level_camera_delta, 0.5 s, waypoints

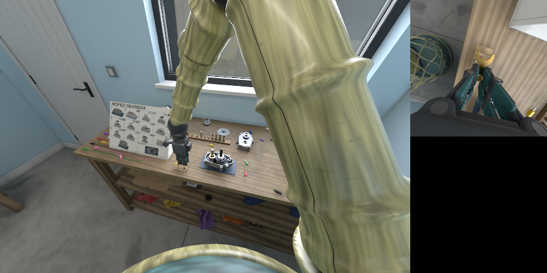R -116 549 489, -1 100 1, 24 -1 97, 11. Base. Camera 619, 0 62 78, 100 0 0

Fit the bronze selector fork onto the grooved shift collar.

R564423502500501499489 B500500500
